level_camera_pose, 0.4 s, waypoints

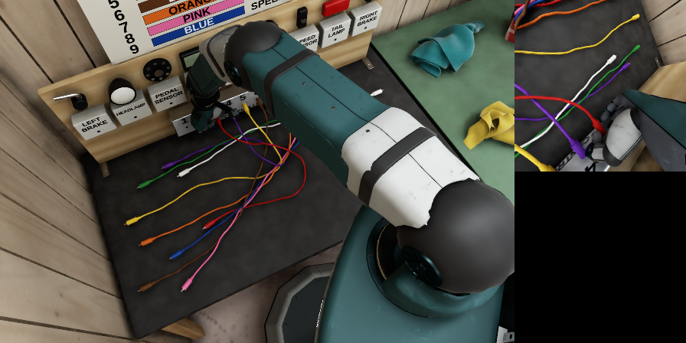R -151 927 627, 38 78 50, -74 58 -34, 13, tips 18 28 106, 18 67 107, 6 43 70. Base. Camera 990, -4 90 44, 100 4 0
R462732407538578550426558466013t500500500i500500500m500500500 B500500500

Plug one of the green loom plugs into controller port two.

R465721395536578551425557466012m500499506
